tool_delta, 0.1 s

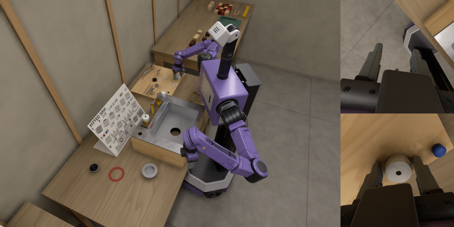R 68 1277 1530, 0 100 0, 80 0 60, 58. L 94 996 547, 0 100 0, -20 0 98, 51. Base. Camera 1323, 0 76 65, 100 0 0

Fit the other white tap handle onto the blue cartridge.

R500500500500500500460 L500500500 B500500500
